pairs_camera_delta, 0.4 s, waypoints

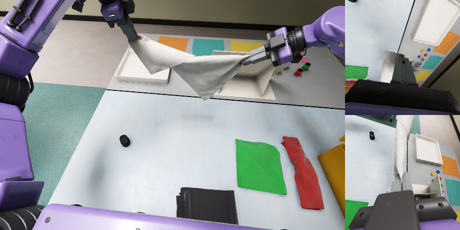R 254 -190 530, -75 17 64, -6 -98 19, 6. L -133 -262 499, 19 31 93, -2 -95 32, 3. Base. Head 6 54. Camera 684, 0 -58 -81

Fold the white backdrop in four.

R: position x=+12 y=-26 z=-10 rotation rx=+1.2 ry=+2.7 rz=-3.5 grip=-6 | L: position x=-6 y=-3 z=+23 rotation rx=+1.5 ry=+2.4 rz=+2.1 grip=+3 | base forward=+0 left=+0 turn_left=+0.0
